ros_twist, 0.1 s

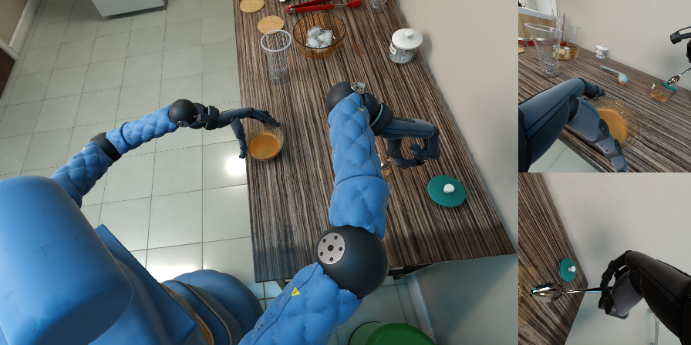R 733 -290 160, -25 -60 -76, 78 -59 21, 0, tips 16 37 107, 24 51 109, 6 44 69, -13 41 61. L 640 82 49, 0 -77 -64, -100 0 -1, 96, tips 18 28 112, 29 -106 123, 6 -105 125, -17 -101 121. Camera 345 -272 741, 27 37 -89, 64 -76 -13

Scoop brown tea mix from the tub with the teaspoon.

right_twist: {linear: {x: 0.000, y: 0.000, z: 0.000}, angular: {x: 0.00, y: 0.00, z: 0.00}}
right_gripper: {position: 0.000}
right_thumb: {thumb_x: 0.000, thumb_y: 0.000, thumb_z: 0.000}
right_index: {index_x: 0.000, index_y: 0.000, index_z: 0.000}
right_middle: {middle_x: 0.000, middle_y: 0.000, middle_z: 0.000}
right_ring: {ring_x: 0.000, ring_y: 0.000, ring_z: 0.000}
left_twist: {linear: {x: 0.000, y: 0.000, z: 0.000}, angular: {x: 0.00, y: 0.00, z: 0.00}}
left_gripper: {position: 0.096}
left_thumb: {thumb_x: 0.000, thumb_y: 0.000, thumb_z: 0.000}
left_index: {index_x: 0.000, index_y: 0.000, index_z: 0.000}
left_middle: {middle_x: 0.000, middle_y: 0.000, middle_z: 0.000}
left_ring: {ring_x: 0.000, ring_y: 0.000, ring_z: 0.000}
